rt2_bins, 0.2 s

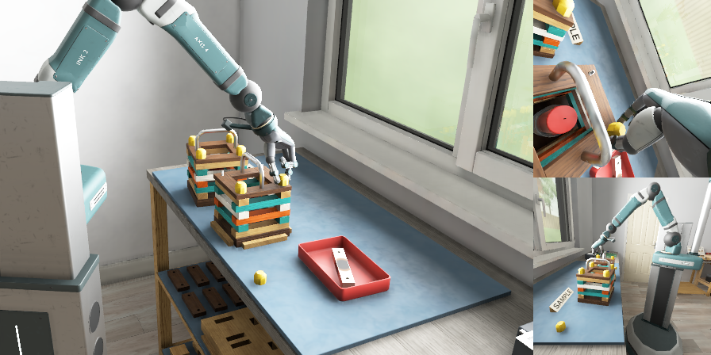R 273 -505 176, -28 -14 -95, 74 -67 -11, 14, tips 15 25 125, 15 65 126, 6 43 74. Base. Camera -1036 -507 714, 92 3 -38, 4 -100 3

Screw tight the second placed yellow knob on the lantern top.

0 127 127 128 158 99 55 255 130 139 124 129 119 125 128 128 125 128 128 128
